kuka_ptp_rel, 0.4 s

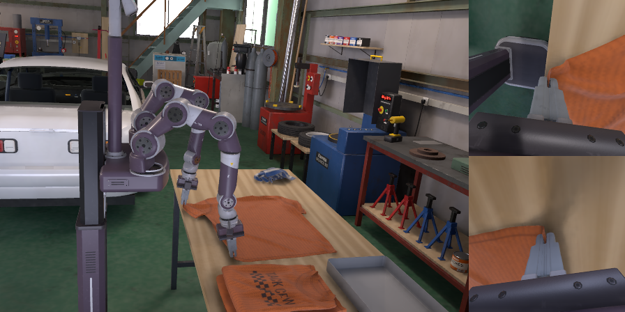R joints 20 42 48 91 -19 -11 -90, 381 -290 853, 18 0 -98, -98 1 -18, 3. L joints 8 31 61 98 -151 2 49, 256 219 860, -14 0 -99, 99 -8 -14, 3. Torso joints 836. Base. Camera -19 -1736 1654, 24 93 -27, 97 -23 7

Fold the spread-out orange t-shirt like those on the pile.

R: PTP_REL {A1 -0.03, A2 0.59, A3 -1.07, A4 0.74, A5 0.50, A6 -0.23, A7 -0.47}
R: GRIP(0.0)
L: PTP_REL {A1 -0.31, A2 0.91, A3 -1.36, A4 0.72, A5 25.14, A6 -0.51, A7 -25.20}
L: GRIP(0.8)
